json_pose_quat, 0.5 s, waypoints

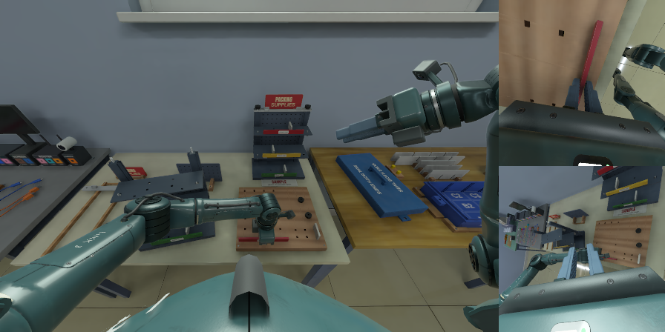R 426 -209 449, 46 61 -64, 35 -79 -50, 20. L 398 -54 19, 0 1 -100, -100 -1 0, 11. Base. Head 0 42. Camera 113 0 642, 74 0 -67, 0 -100 0
{"right": {"position": [0.426, -0.209, 0.449], "rotation": [0.307, -0.902, -0.095, -0.290], "gripper": 0.020}, "left": {"position": [0.398, -0.054, 0.019], "rotation": [0.003, -0.712, 0.703, 0.003], "gripper": 0.011}, "base": [0.000, 0.000, 0.000], "head": [-0.001, 0.733]}

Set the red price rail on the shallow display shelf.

{"left": {"position": [0.398, -0.053, 0.034], "gripper": 0.000}}
